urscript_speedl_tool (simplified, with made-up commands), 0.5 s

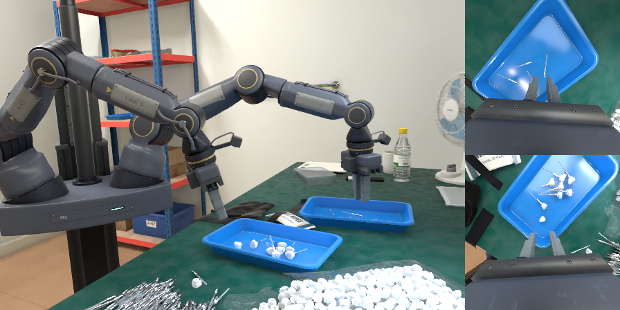R -41 275 830, 26 96 6, 21 0 -98, 28. L 336 298 975, 5 100 1, 34 0 -94, 17. Camera 1123, -1 17 99, 100 4 0

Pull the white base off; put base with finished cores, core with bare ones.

right: speedl(in_tool([0.000, 0.000, 0.000, 0.00, 0.00, 0.00]), a=5)
right: rq_move(189)
left: speedl(in_tool([-0.009, -0.007, -0.026, 0.00, 0.00, 0.00]), a=5)
left: rq_move(216)
